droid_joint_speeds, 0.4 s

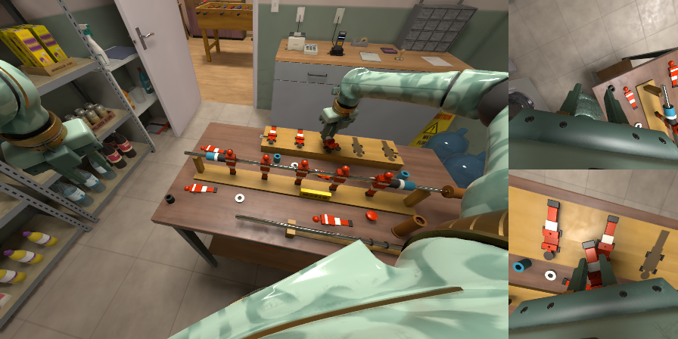R joints 106 69 -116 85 113 -80 46, 495 -496 97, 13 -4 -99, -14 -99 2, 22. L joints 80 41 -60 106 125 -140 -51, 500 218 213, 19 6 -98, 32 -95 0, 42. Torso joints 368. Base. Head -23 50. Camera 126 -30 520, 59 -25 -77, -39 -92 0

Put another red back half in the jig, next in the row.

[0.04, 0.23, -0.09, -0.36, 0.01, 0.08, 0.07, 0.87, -0.01, 0.00, 0.00, 0.00, -0.01, 0.00, 0.00, 0.61, 0.001, 0.000, 0.000, 0.000, 0.00, 0.00]
